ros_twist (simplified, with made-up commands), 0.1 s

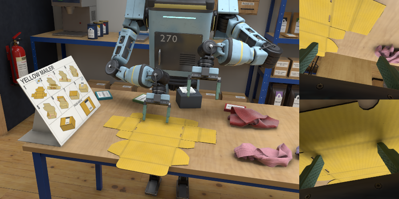R 459 -54 18, 52 0 -85, 0 100 0, 100. L 492 149 173, 49 0 -87, 0 100 0, 110. Base. Camera 1557 99 571, -91 -15 -38, -18 98 3

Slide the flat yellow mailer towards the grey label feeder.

right_twist: {linear: {x: -0.110, y: 0.060, z: 0.000}, angular: {x: 0.00, y: 0.00, z: 0.00}}
right_gripper: {position: 0.100}
left_twist: {linear: {x: 0.000, y: 0.000, z: 0.000}, angular: {x: 0.00, y: 0.00, z: 0.00}}
left_gripper: {position: 0.110}
cmd_vel: {linear: {x: 0.000, y: 0.000}, angular: {z: 0.00}}
